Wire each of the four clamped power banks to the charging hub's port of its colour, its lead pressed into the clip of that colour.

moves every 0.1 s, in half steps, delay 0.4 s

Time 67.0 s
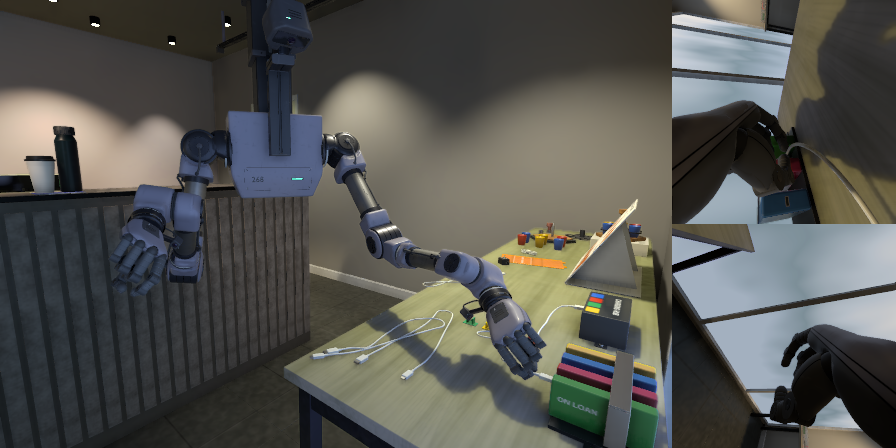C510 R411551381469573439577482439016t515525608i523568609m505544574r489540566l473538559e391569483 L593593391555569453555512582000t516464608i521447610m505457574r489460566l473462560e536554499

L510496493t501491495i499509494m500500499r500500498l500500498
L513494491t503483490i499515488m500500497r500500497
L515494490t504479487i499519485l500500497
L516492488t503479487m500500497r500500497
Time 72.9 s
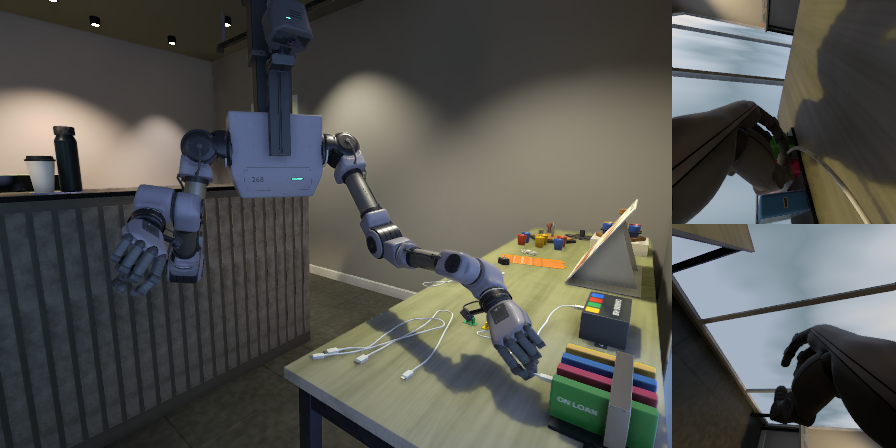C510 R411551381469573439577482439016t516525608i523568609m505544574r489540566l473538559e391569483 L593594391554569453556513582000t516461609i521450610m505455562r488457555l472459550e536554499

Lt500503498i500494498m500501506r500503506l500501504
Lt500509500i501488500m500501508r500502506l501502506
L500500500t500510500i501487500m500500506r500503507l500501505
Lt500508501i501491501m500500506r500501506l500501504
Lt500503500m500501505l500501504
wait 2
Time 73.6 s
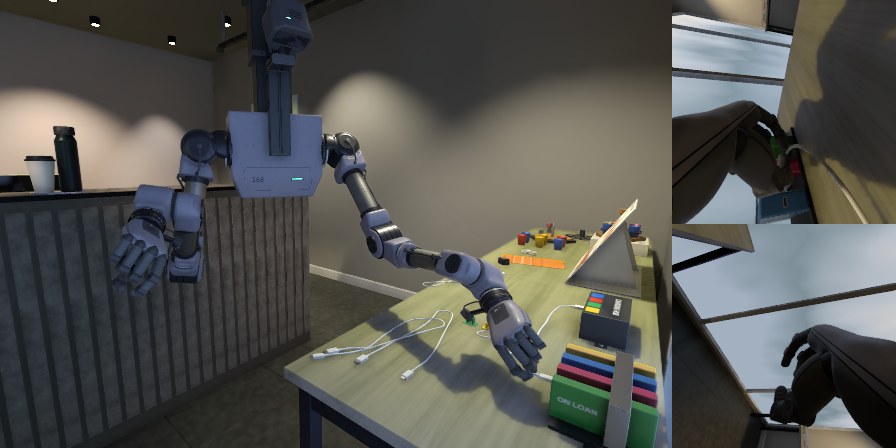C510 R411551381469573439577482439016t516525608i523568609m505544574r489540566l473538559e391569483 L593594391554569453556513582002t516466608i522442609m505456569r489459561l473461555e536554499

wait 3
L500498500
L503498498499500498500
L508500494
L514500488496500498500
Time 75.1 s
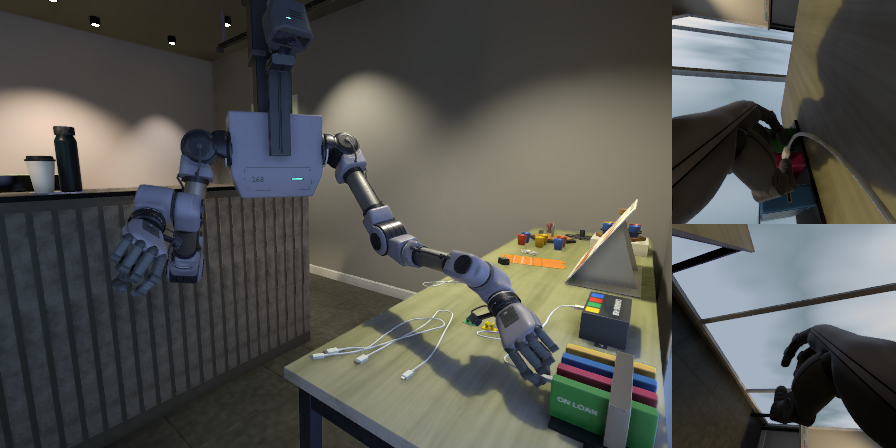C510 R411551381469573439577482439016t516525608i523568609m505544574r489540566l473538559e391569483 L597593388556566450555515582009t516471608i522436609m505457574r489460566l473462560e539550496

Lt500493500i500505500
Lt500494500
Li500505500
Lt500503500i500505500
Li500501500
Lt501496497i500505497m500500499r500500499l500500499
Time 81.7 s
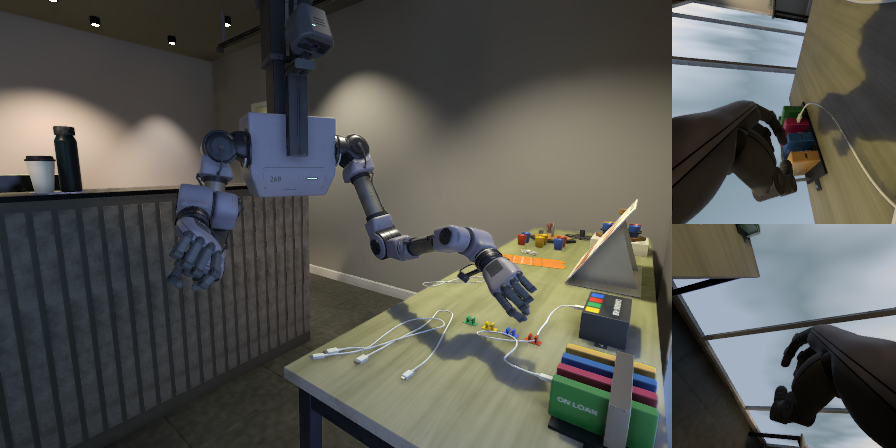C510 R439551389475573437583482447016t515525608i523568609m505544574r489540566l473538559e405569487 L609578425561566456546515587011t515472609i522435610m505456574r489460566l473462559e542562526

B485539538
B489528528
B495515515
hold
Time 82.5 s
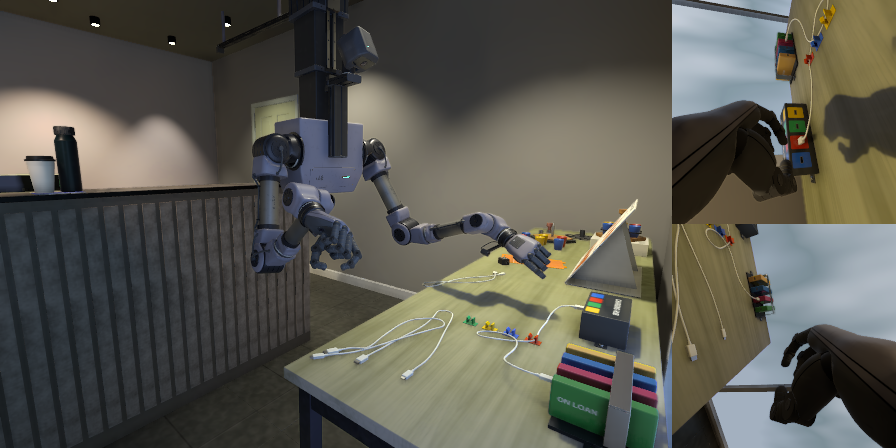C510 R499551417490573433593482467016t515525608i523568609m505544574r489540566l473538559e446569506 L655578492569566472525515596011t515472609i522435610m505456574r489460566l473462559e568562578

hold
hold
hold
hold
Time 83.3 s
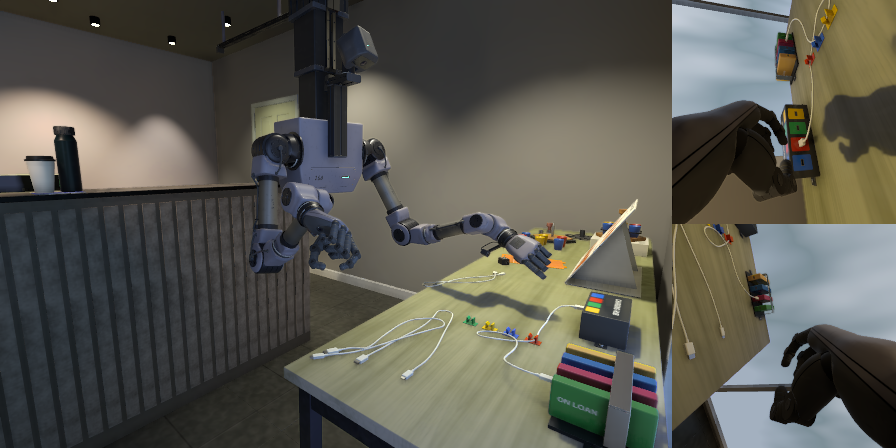C510 R498551416491573433593482467016t515525608i523568609m505544574r489540566l473538559e445569506 L655578490569566472525515596011t515472609i522435610m505456574r489460566l473462559e568562577

L504504585500454500500
L505504590502450499500
L504504593503448500500
L503502591502450499500
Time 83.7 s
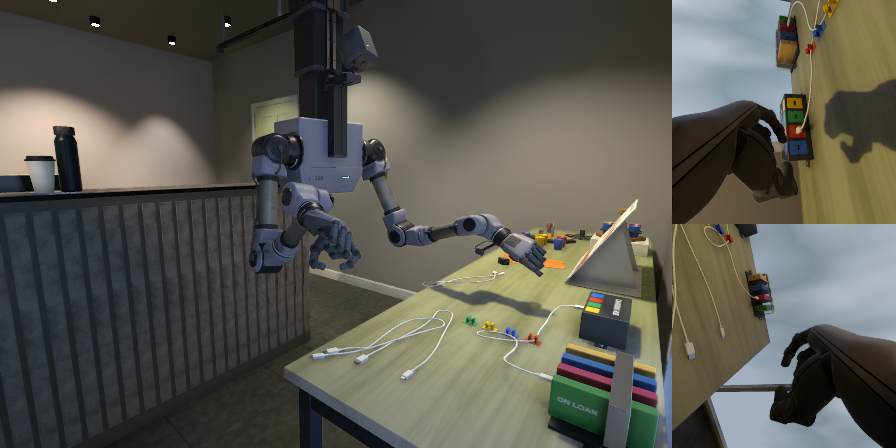C510 R498551416491573433593482467016t515525608i523568609m505544574r489540566l473538559e445569506 L655578499573566483510515598015t515474609i523433610m505456574r489460566l473462559e565564581

L506502596502448499500
L506504596502448499500
L507504593503448500500
L507504593503448500500
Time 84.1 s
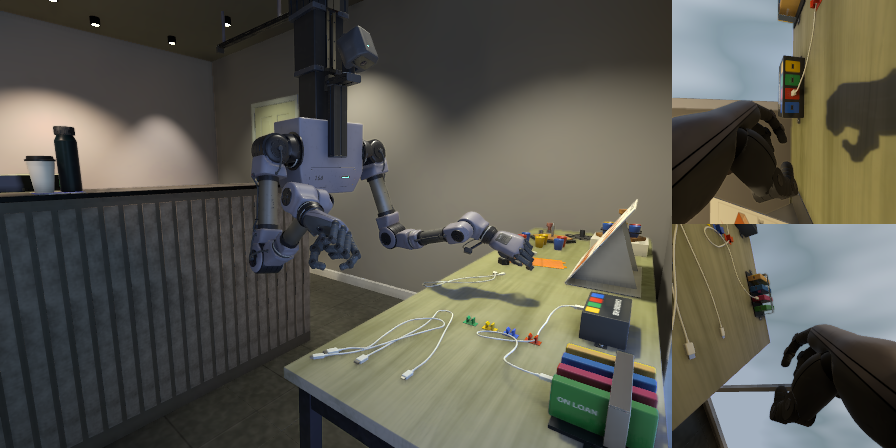C510 R498551416491573433593482467016t515525608i523568609m505544574r489540566l473538559e445569506 L656579519574567510474514596015t515475609i523433610m505456574r489460566l473462559e558568588

L508504595503448500500
L510504594502448499500
L508514592502450499500
L508526585503454500500
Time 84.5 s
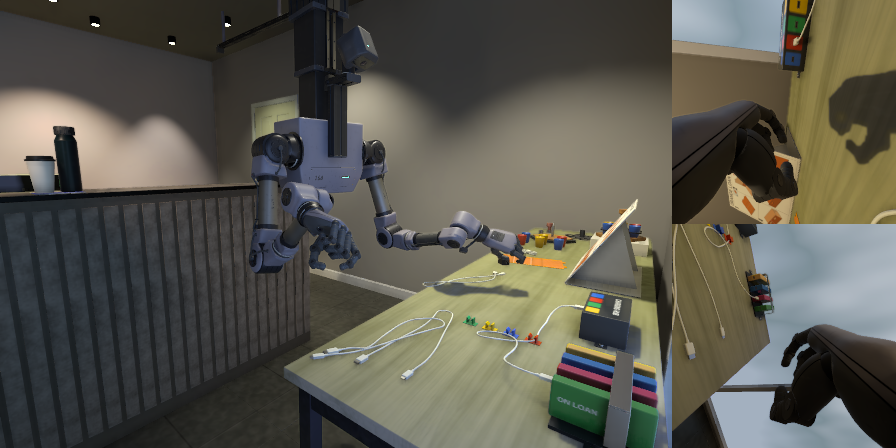C510 R498551416491573433593482467016t515525608i523568609m505544574r489540566l473538559e445569506 L656580541565567537441514579015t515475609i523433610m505456574r489460566l473462559e555569596

L507538576503458500500
L507546569501464502500
L506542550501474502500
L503530532503482500500
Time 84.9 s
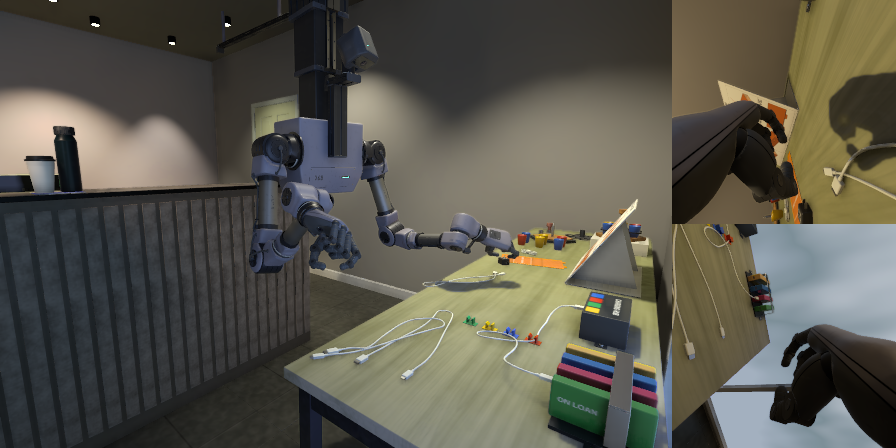C510 R498551416491573433593482468016t515525608i523568609m505544574r489540566l473538559e445569506 L657582561548566558416514553015t515475609i523433610m505456574r489460566l473462559e558568602

L500514514
L500504503500498500500
hold
hold
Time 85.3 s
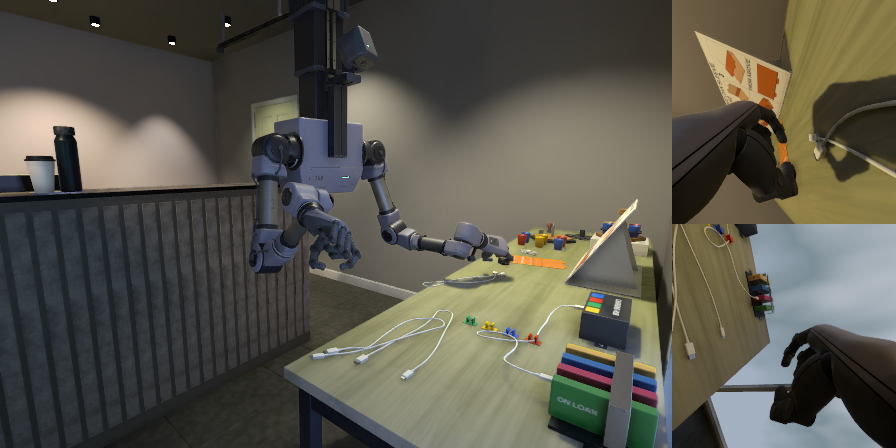C510 R498551416491573433593482467016t515525608i523568609m505544574r489540566l473538559e445569506 L658590575532566568406513532015t515475609i523433610m505456574r489460566l473462559e561567605

L502508503t500499500i500501500
L503516508500498500500
L505528514500496500500
L506536515
L505534511498498501500
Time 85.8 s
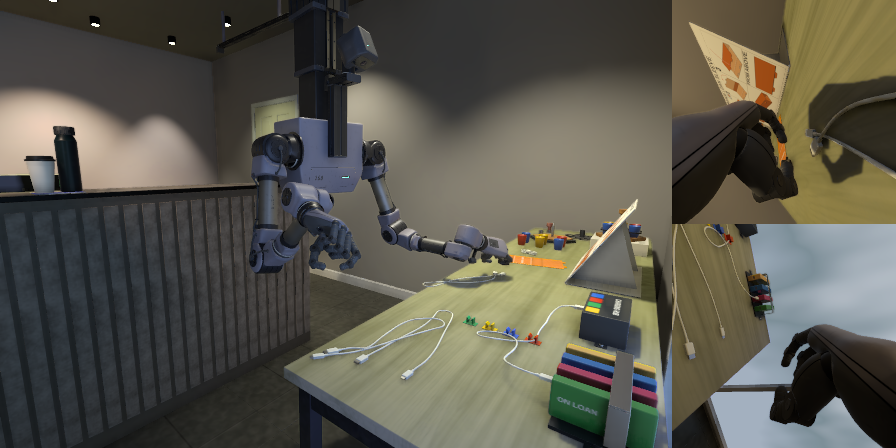C510 R498551416491573433593482467016t515525608i523568609m505544574r489540566l473538559e445569506 L658592576531566569405513530015t515475609i523433610m505456574r489460566l473462559e561567605

L503528505
L499518496
L496510491
L496504483
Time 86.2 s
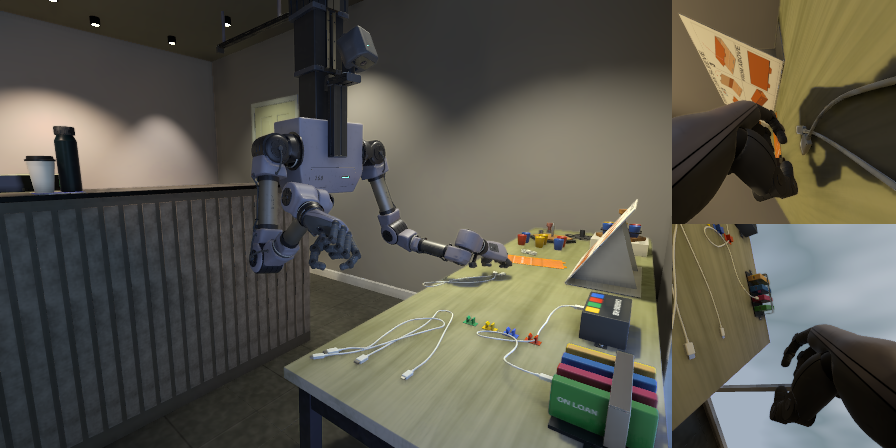C510 R498551416491573433593482467016t515525608i523568609m505544574r489540566l473538559e445569506 L659597578530566569405513528014t515474609i523433610m505456574r489460566l473462559e562566606

L494504477i500500499
L491504477500500500500
L492504481
L494504487
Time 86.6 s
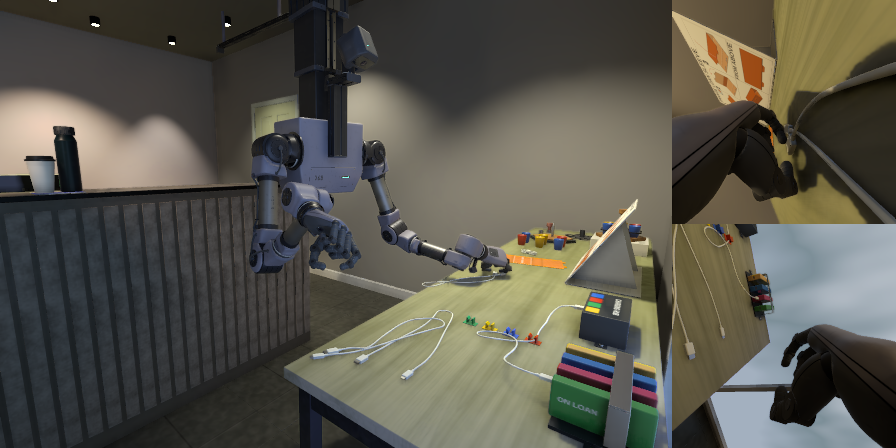C510 R498551416491573433593482467016t515525608i523568609m505544574r489540566l473538559e445569506 L659601578529566569405513528014t515474609i523433610m505456574r489460566l473462559e561567605

hold
L499504498
hold
Li500500501
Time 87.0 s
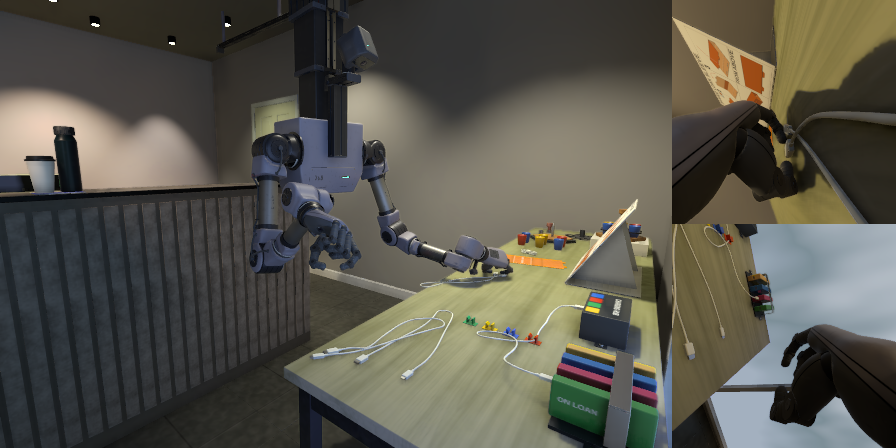C510 R498551416491573433593482467016t515525608i523568609m505544574r489540566l473538559e445569506 L658602574529566569405514527014t515474609i523433609m505456574r489460566l473462559e560567601

hold
L497504500
Li500499501
L496504498
L495504496
L495504496
L495504496
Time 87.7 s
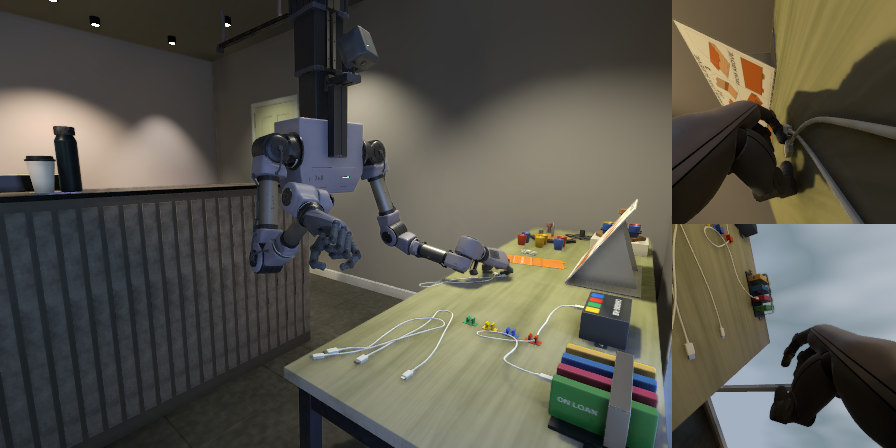C510 R498551416491573433593482467016t515525608i523568609m505544574r489540566l473538559e445569506 L658602573529566569405514527014t515474609i523434609m505456574r489460566l473462559e560567600

hold
hold
hold
Lt500499500i500501500
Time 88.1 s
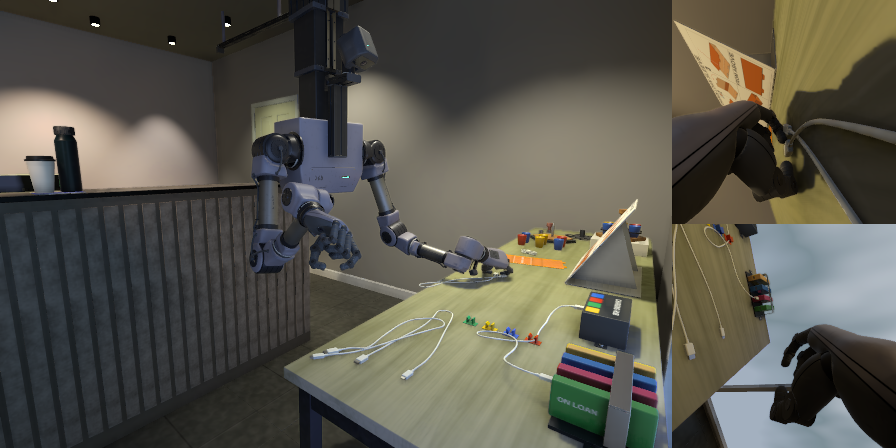C510 R498551416491573433593482467016t515525608i523568609m505544574r489540566l473538559e445569506 L657602572529566569405514527014t515474609i523433610m505456574r489460566l473462559e560567600

Lt500496500i500505500
Lt500495500
Li499505500
Li499506499
Li499506499
Lt500498500i500506500
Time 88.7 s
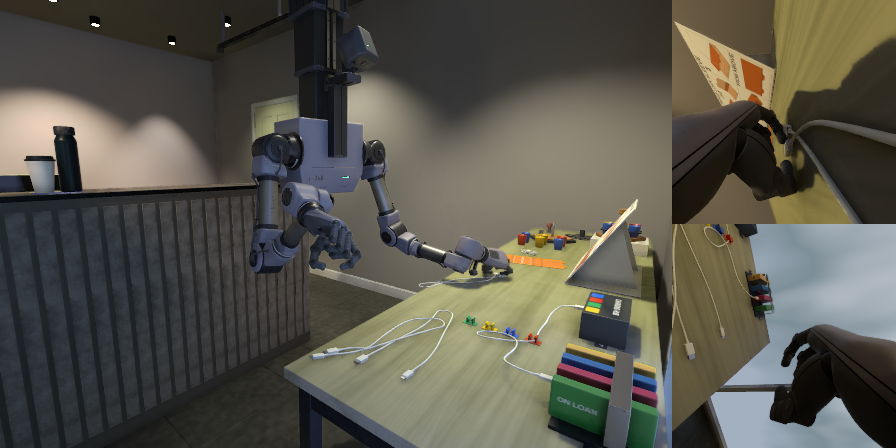C510 R498551416491573433593482467016t515525608i523568609m505544574r489540566l473538559e445569506 L657602572529566569405514527011t515472609i523435610m505456574r489460566l473462559e560567599

Lt500501499i500502499
Lt501492496i499508495m500500498r500500498l500500498
Lt502485492i499515490m500500497r500500497
Lt503481490i499517488m500500497l500500497
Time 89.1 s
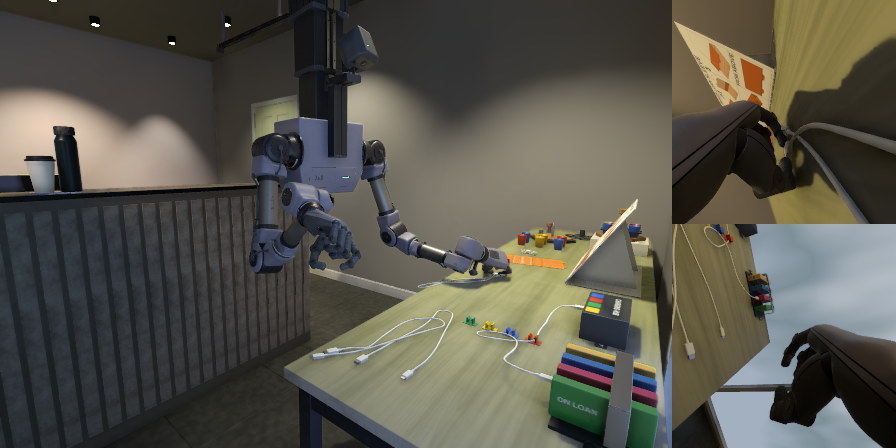C510 R498551416491573433593482467016t515525608i523568609m505544574r489540566l473538559e445569506 L657602572529566569405514527006t515469609i522440610m505456574r489460566l473462559e560567599

Lt503483492i499516490m500500497r500500497
Lt504481491i499517490m500500497r500500497l500500498
Lt504483493m500500497l500500498
Lt504483492i499518489m500500497r500500497l500500498
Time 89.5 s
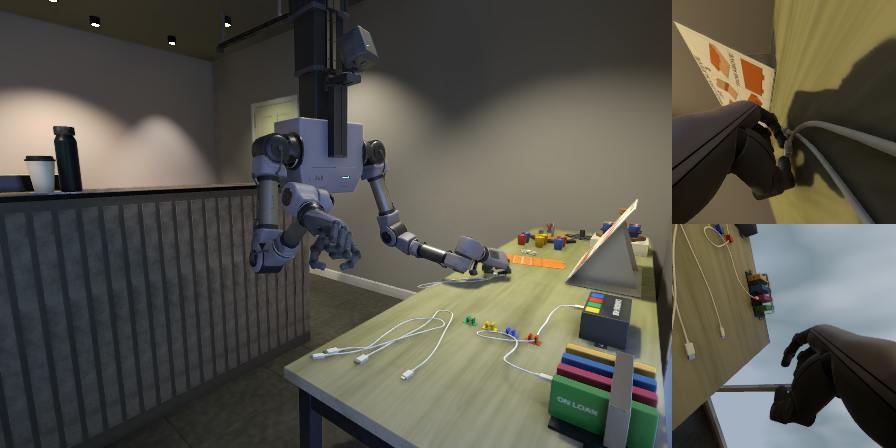C510 R498551416491573433593482467016t515525608i523568609m505544574r489540566l473538559e445569506 L657602572529566569405514527003t515467607i522442608m505456572r489460564l473462558e560567599

hold
Lm500500497r500499497l500499498
L497506502
hold
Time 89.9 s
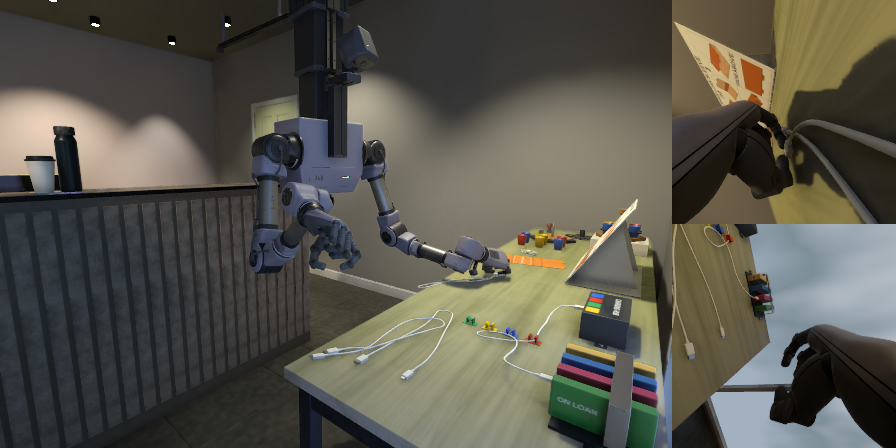C510 R498551416491573433593482467016t515525608i523568609m505544574r489540566l473538559e445569506 L657602572529566569405514527000t514465607i522443609m505456568r489460561l473462555e560567599

Lt505483490m500499498r500499498l500499498
L497502502503500500500
L498494501506500498500
L500474497512500496500
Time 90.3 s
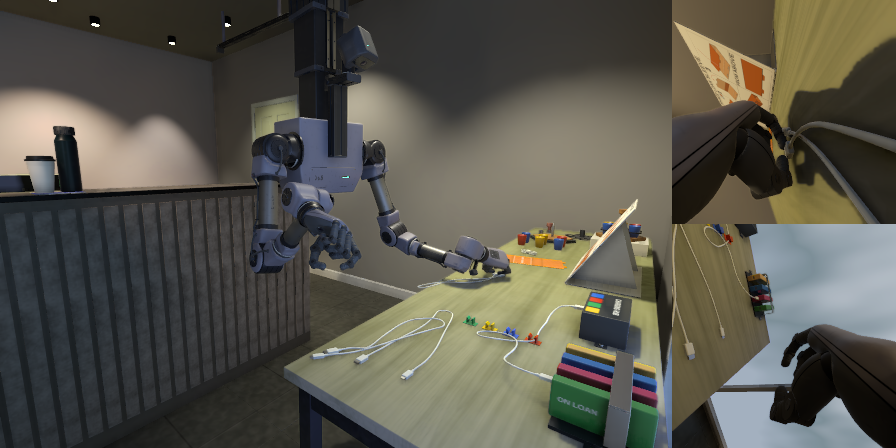C510 R498551416491573433593482467016t515525608i523568609m505544574r489540566l473538559e445569506 L657601572529566569405514527000t513465607i522444608m505456565r488459557l473462553e560567599

L504454492519500492500t504488495i499512493m500500499r500499500l500499499
L516434481522502489500t504487495
L526424472524506488500t501503504i500497504m500501511r500502510l501502508
L521444478516506491500t501500503i500500503
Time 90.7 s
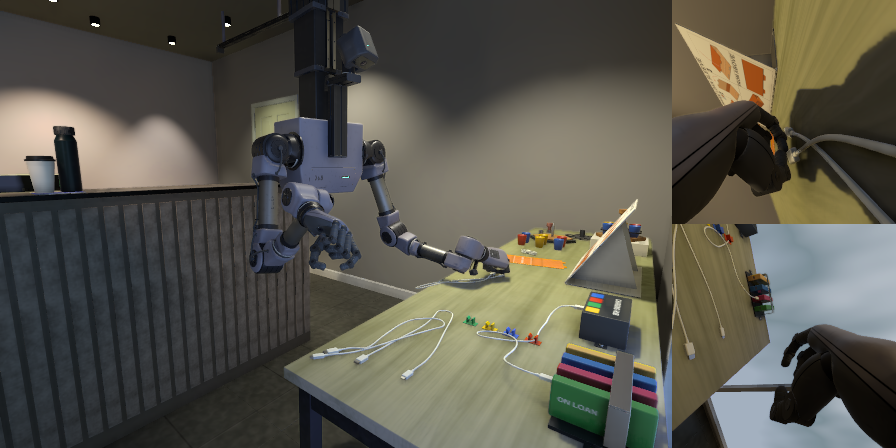C510 R498551416491573433593482467016t515525608i523568609m505544574r489540566l473538559e445569506 L657600572530564571405513528000t514459604i521450605m505455563r488458556l472461551e560567599

L508478490t502499501i500501501
Lt503490495i499510494m500500501r500500501l500500501
Lt504482489i499517487m500500497r500500497l500500497
Lt503485492i499513490l500500497
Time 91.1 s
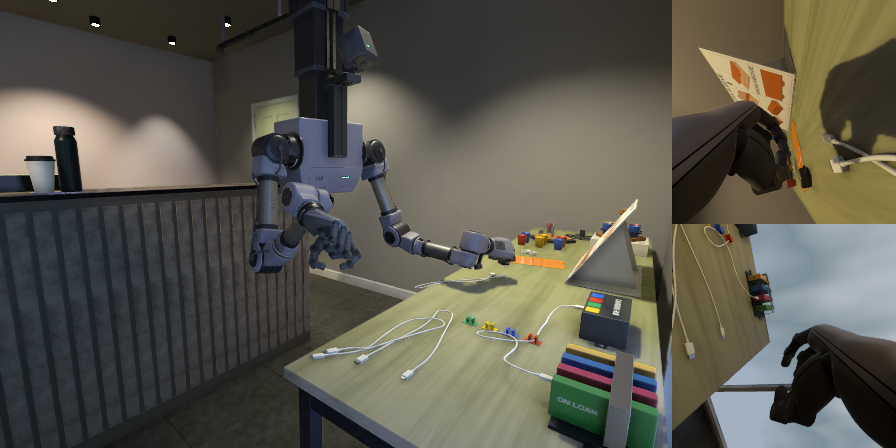C510 R498551416491573433593482467016t515525608i523568609m505544574r489540566l473538559e445569506 L661585568536550579407516533000t514459607i521450608m505456568r488459560l473462554e562567594

Lt503492496i500507495m500500497r500500497
Lt503499500i500500499m500500497r500500497l500500498
L500500500t502501501i500498501m500500497l500500498
Lt502500500i500499500m500500497r500499498l500499498
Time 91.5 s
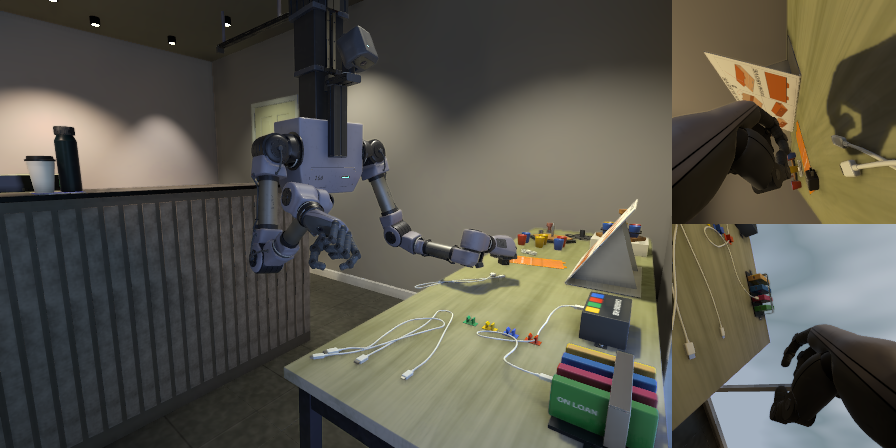C510 R498551416491573433593482467016t515525608i523568609m505544574r489540566l473538559e445569506 L662584567537549579407516533000t513457607i521452608m505456572r489460563l473463557e563566592

Lt501500499
L498502501498502501500t501503500i500497500m500500501r500499501l500499501
L497506502497504502500t501510501i501490501m500500504r500501504l500500504
L492512506495506503500t501515501i502485501m500500506r500501506l500501505
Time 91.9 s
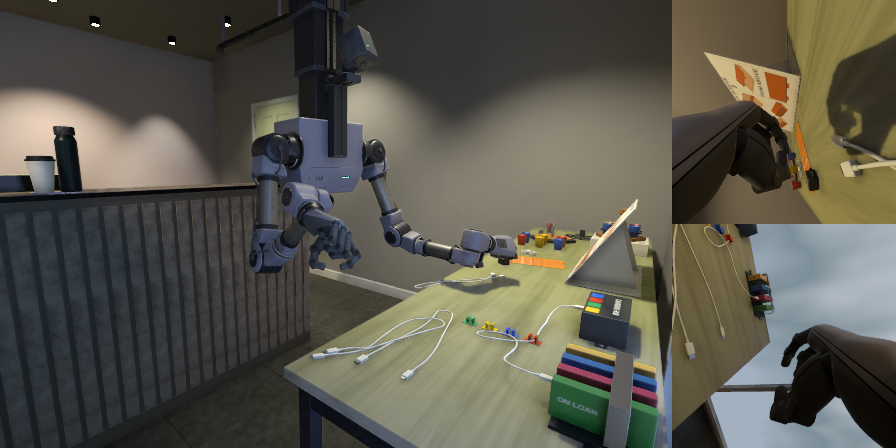C510 R498551416491573433593482467016t515525608i523568609m505544574r489540566l473538559e445569506 L662584567537549579407516533000t514458608i521449609m505456568r489460560l473463554e563566592

L490518507493510505500i501487500m500500506r500501505l500501504
L490520510493512505500
L488520511492512506500l500500501
L487520509490512507500
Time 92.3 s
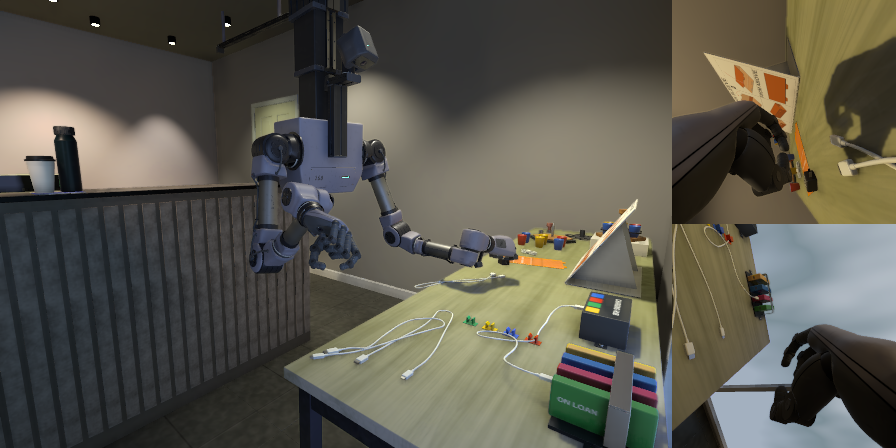C510 R498551416491573433593482467016t515525608i523568609m505544574r489540566l473538559e445569506 L661585567538551577408516535000t515464608i522443610m505456569r489459562l473462556e562566593

L489522508492512506500
L490522510492512506500i500501500
L490520510492512506500t501499500
L489520508492512506500
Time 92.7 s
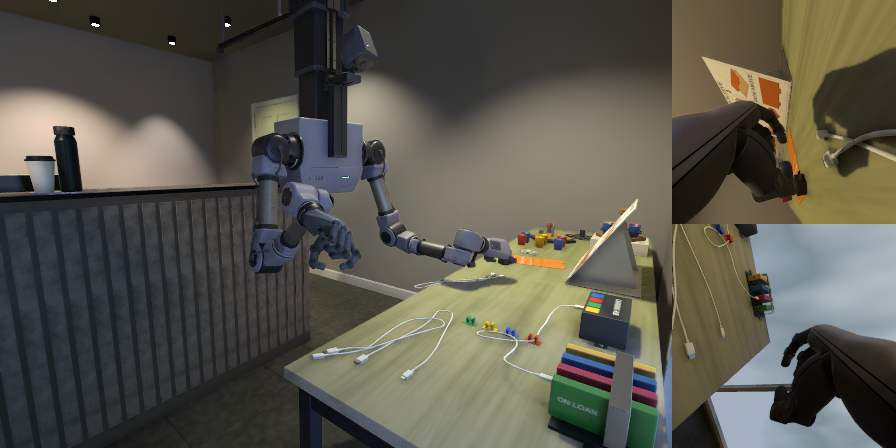C510 R498551416491573433593482467016t515525608i523568609m505544574r489540566l473538559e445569506 L659590569542557571410514542014t515474609i523433609m505456574r489460566l473463559e559568600

L489522508492512506500
L492524506
L495524503497504502500t500502500i500498500
L499520498t500503500i500497500
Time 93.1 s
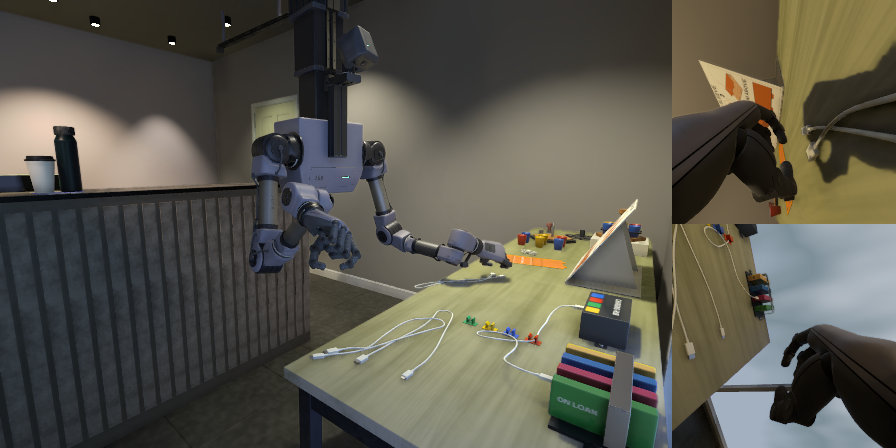C510 R498551416491573433593482467016t515525608i523568609m505544574r489540566l473538559e445569506 L657594571546562563414513549013t515474609i523434609m505456574r489460566l473463559e556568608

L500516497t500503500
L502510496
L501504494
L497504492500500500500i500498501
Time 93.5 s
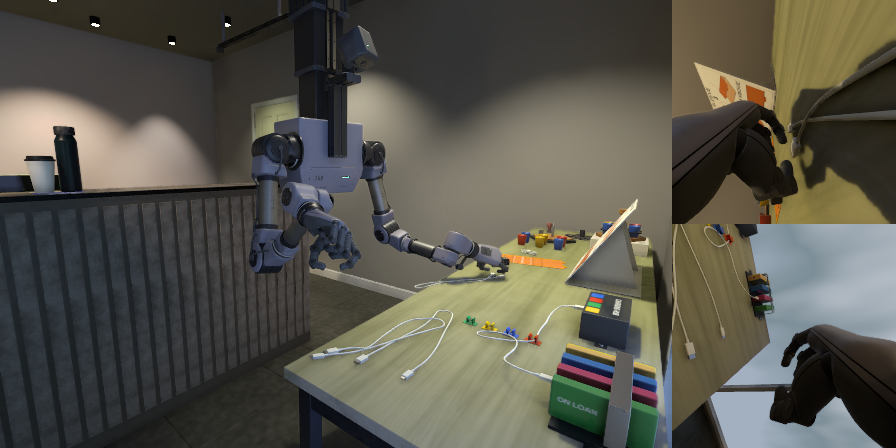C510 R498551416491573433593482467016t515525608i523568609m505544574r489540566l473538559e445569506 L655600571547566559416513553014t516474608i523433609m505456574r489460566l473463559e554568612

L493504490
L491506491
L491506494i500498502
L492508496
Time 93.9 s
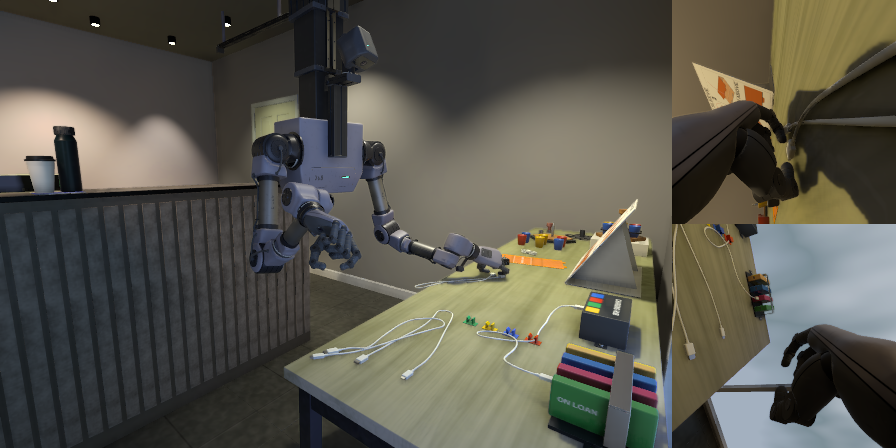C510 R498551416491573433593482467016t515525608i523568609m505544574r489540566l473538559e445569506 L655601571547566558416513553016t516476608i523432609m505456574r489460566l473463559e554568612

hold
Li500498501
hold
Li500499500
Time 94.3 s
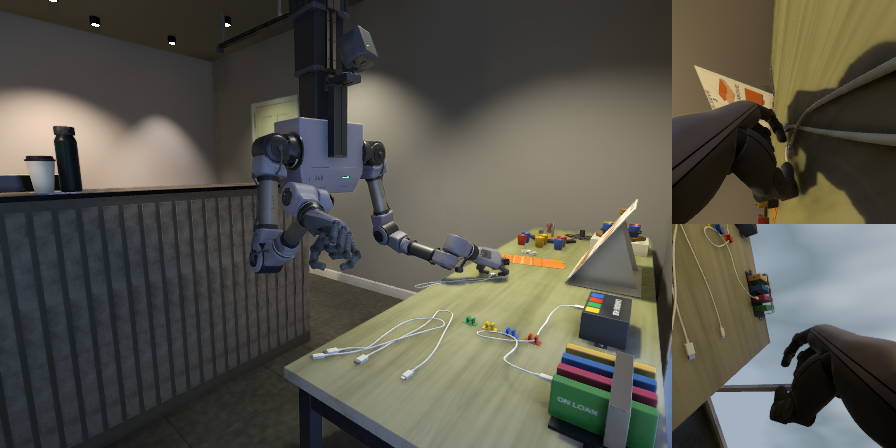C510 R498551416491573433593482467016t515525608i523568609m505544574r489540566l473538559e445569506 L654601569548566558416514553017t516476608i523431610m505456574r489460566l473463559e553568610

hold
hold
Li500501500
hold
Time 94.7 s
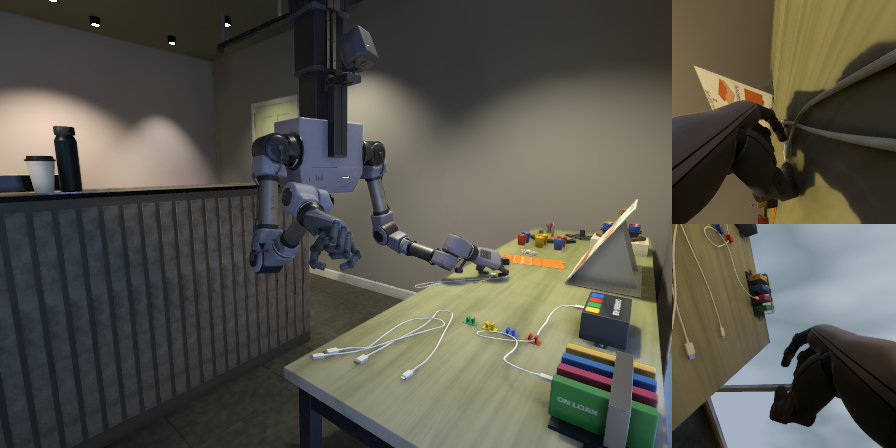C510 R498551416491573433593482467016t515525608i523568609m505544574r489540566l473538559e445569506 L654602569548566558416514553018t516476608i523430610m505456574r489460566l473463559e553568610

Li500501499
Li500501499
L498504501
Li500502500
L497504500t500496500i500505500
hold
L496504498i500505500
L496504498t500498500i500505500
Li500505500
Lt500498500i500505500
Lt500498500i500506500
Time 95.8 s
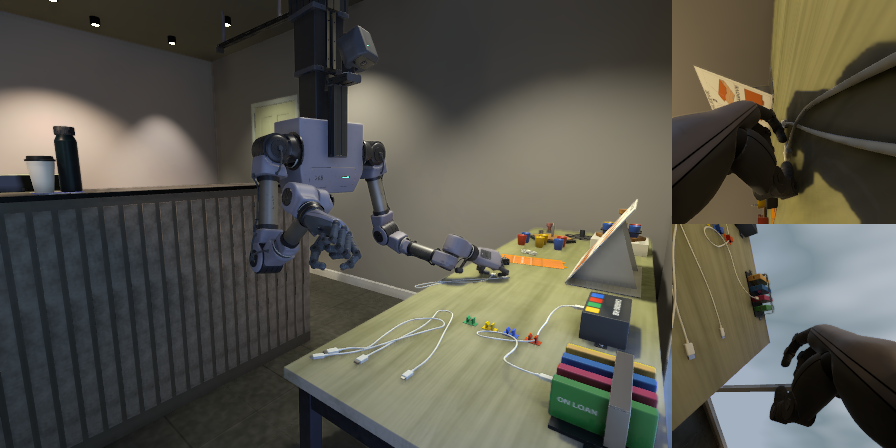C510 R498551416491573433593482467016t515525608i523568609m505544574r489540566l473538559e445569506 L654601568548566558416514553014t516474609i523432610m505456574r489460566l473463559e553568610

Lt500497500i500506500
Lt500497500i500506500
L497504500t500497500i500506500
Lt500498498i500504497
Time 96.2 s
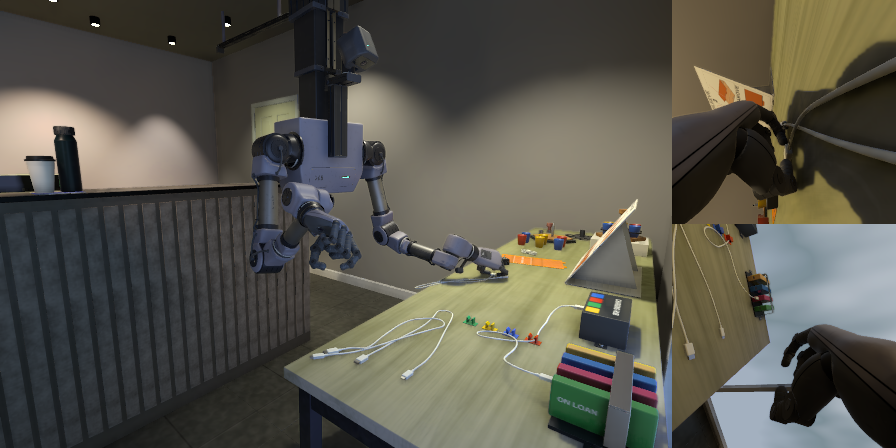C510 R498551416491573433593482467016t515525608i523568609m505544574r489540566l473538559e445569506 L654601568548566558416514553010t516471609i522437610m505456574r489460566l473463559e553569609

Lt501490495i499510493m500500497r500500498l500499498
Lt503482491i499516488r500500497l500500497
L497498500502500499500t503480490i499517488m500500497
L499492498505500497500t504479490i499519487m500500497r500500497l500500498
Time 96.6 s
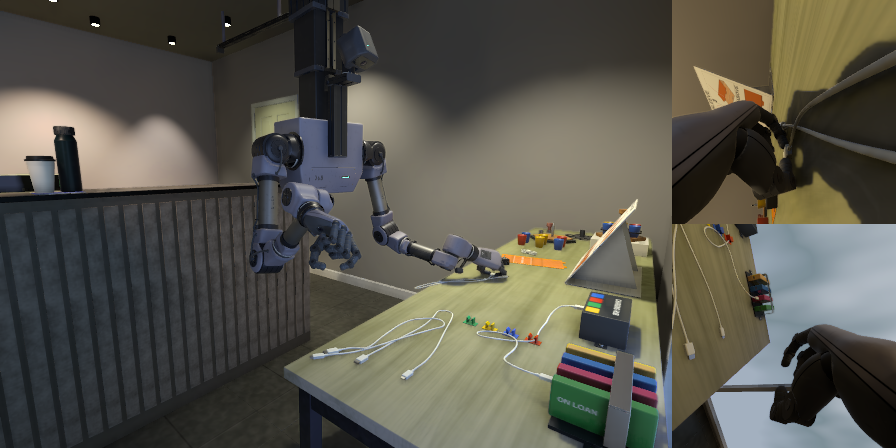C510 R498551416491573433593482467016t515525608i523568609m505544574r489540566l473538559e445569506 L654602568547566558416514553005t515469609i522442611m505456574r489460566l473463559e553569609

L502474496510500493500t503481491i498518488m500500497r500500497l500500498
L508456494515500490500t503486494i499514492m500500497l500500498
L516440488517502486500t502491496i499510494m500500497r500500497l500500498
L526432482518504485500m500500497l500499498
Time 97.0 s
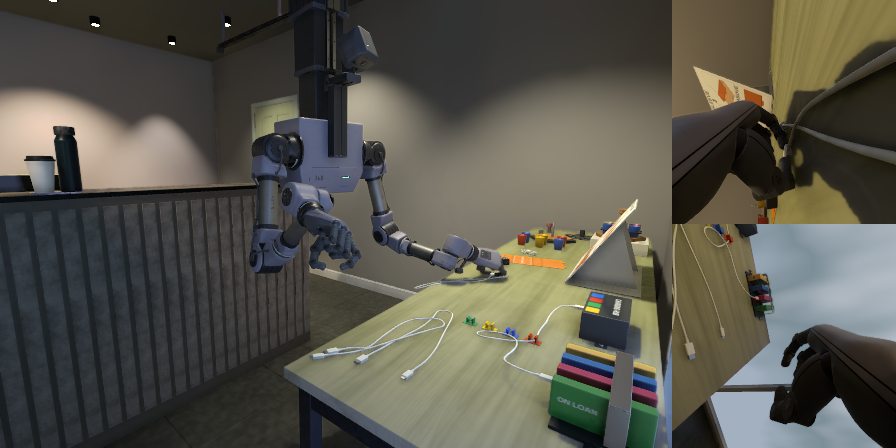C510 R498551416491573433593482467016t515525608i523568609m505544574r489540566l473538559e445569506 L654602568548566558416514553004t515468608i522443609m505456572r489460563l473462557e552569609

L537428476517508486500m500500497r500499497l500499498
L548428474512514486500m500500497l500499498
L554430472509516489500
L557432470508518490500t502489496i499511494m500499498r500499499l500499498
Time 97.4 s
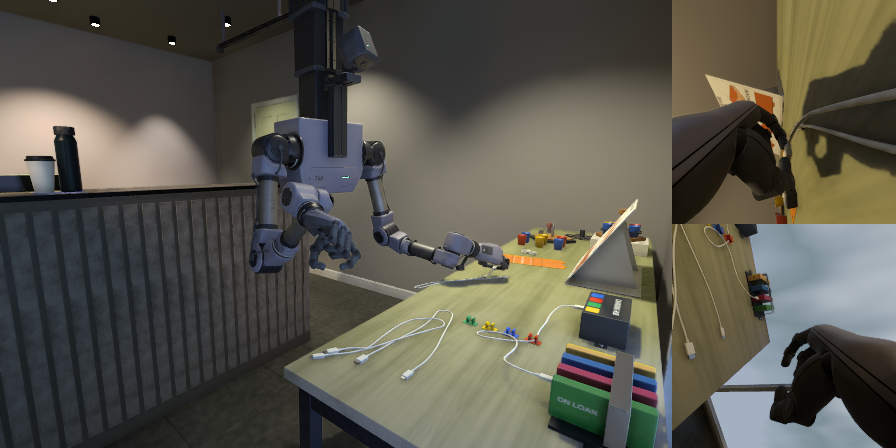C510 R498551416491573433593482467016t515525608i523568609m505544574r489540566l473538559e445569506 L655593567553556564418515555004t515468608i522443610m505456568r489460560l473462554e553569607

L557434467508518490500t502490496i499510494m500499498
L557432467509520491500t502488495i499512493r500499499l500499499
L554436469509518491500t503486493i499514491r500499499
L551440471506516491500t503484492i499515490
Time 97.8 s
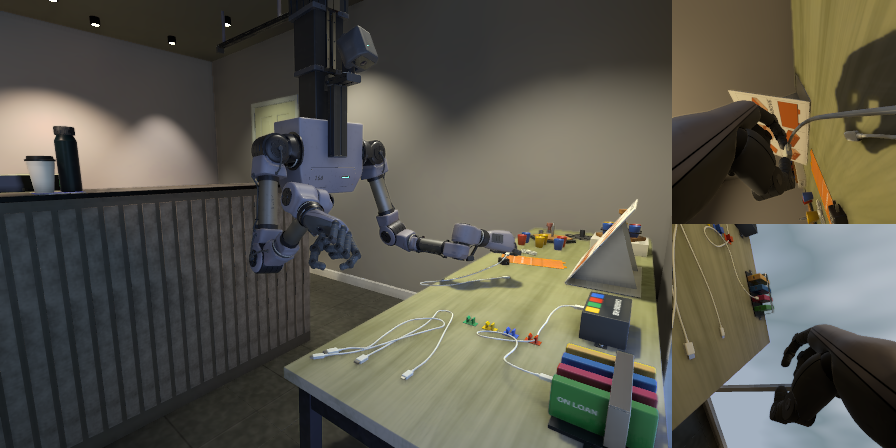C510 R498551416491573433593482467016t515525608i523568609m505544574r489540566l473538559e445569506 L665577561563544564424516563004t515468608i522443610m505456564r488459557l473461552e561567603

L538454478504514492500t504482491i499517488
L525472487504508495500t503484493i499515490
L511488495502504499500t503485493
Lt502490496i499511494r500499499l500499500
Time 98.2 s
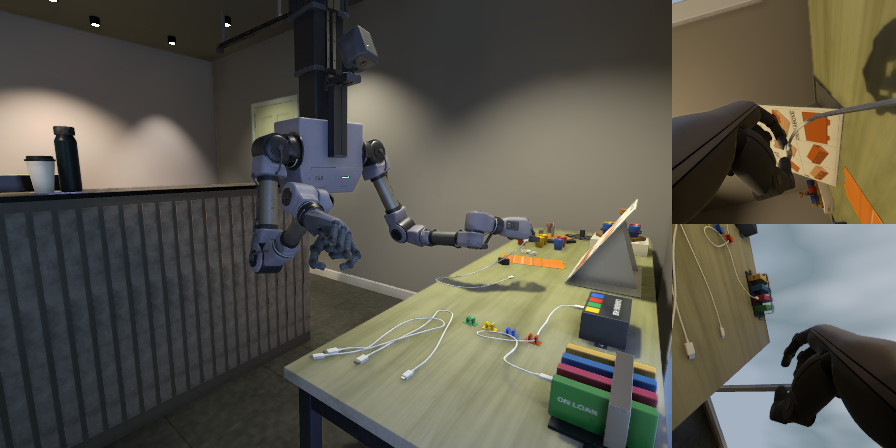C510 R498551416491573433593482467016t515525608i523568609m505544574r489540566l473538559e445569506 L678562554574536557435517574004t515468608i522443610m505455562r488458556l472460551e571563599

Lt502491496i499510494
L500500500
Lr500500501
B501496501
